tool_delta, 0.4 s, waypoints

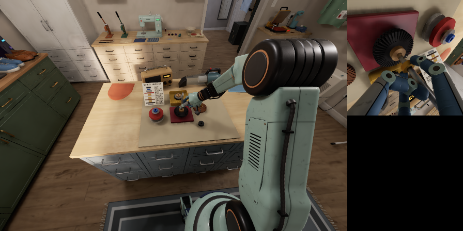R 67 553 528, -57 78 26, -71 -63 33, 31, tips 0 29 102, 19 8 151, -20 8 151. Base. Head -6 51. Camera 667, 0 78 63, 100 0 0

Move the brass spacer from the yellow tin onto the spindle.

R501480524500500500485t500500500i489498496m510498497 B500500500
